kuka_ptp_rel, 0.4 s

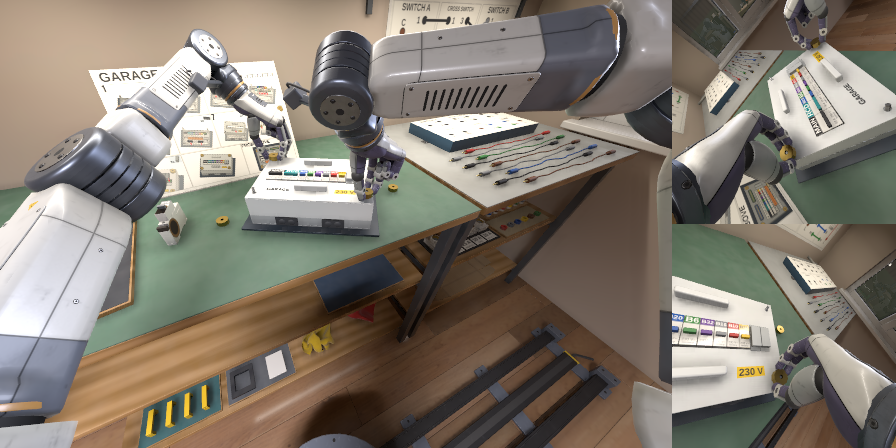R joints 128 21 -104 104 91 -100 116, 509 -77 96, 0 0 -100, 76 -65 1, 18, tips 15 30 124, 24 63 125, 7 63 125, -10 43 56, -22 42 51. L joints 102 13 -72 25 112 -98 -70, 686 137 96, 0 0 -100, 0 100 0, 18, tips 15 -30 124, 24 -64 125, 6 -63 125, -10 -43 56, -22 -41 51. Torso joints 468. Base. Head -2 41. Camera 135 -3 337, 75 -3 -66, -4 -100 0

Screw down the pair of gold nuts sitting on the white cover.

R: PTP_REL {A1 -0.97, A2 6.63, A3 2.15, A4 5.75, A5 -5.21, A6 9.57, A7 -17.58}
R: GRIP(24.4)
R: SET_thumb({thumb_x -1.8, thumb_y -17.4, thumb_z 3.5})
R: SET_index({index_x 1.4, index_y 9.6, index_z 1.8})
R: SET_middle({middle_x 0.5, middle_y 10.8, middle_z 3.0})
L: PTP_REL {A1 -0.95, A2 11.12, A3 -3.98, A4 23.26, A5 -2.41, A6 15.21, A7 27.91}
L: GRIP(23.6)
L: SET_thumb({thumb_x 0.6, thumb_y 16.2, thumb_z 3.9})
L: SET_index({index_x 1.3, index_y -8.2, index_z 1.6})
L: SET_middle({middle_x 0.2, middle_y -9.2, middle_z 2.4})
